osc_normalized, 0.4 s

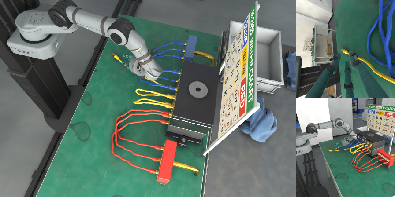R 462 117 73, -62 54 -57, 79 46 -41, 33. Base. Camera 717 -647 1081, -6 48 -88, 97 23 6

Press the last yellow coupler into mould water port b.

[-0.075, 0.040, -0.059, 0.003, 0.003, 0.209, 0.48, 0.000, 0.000, 0.000]
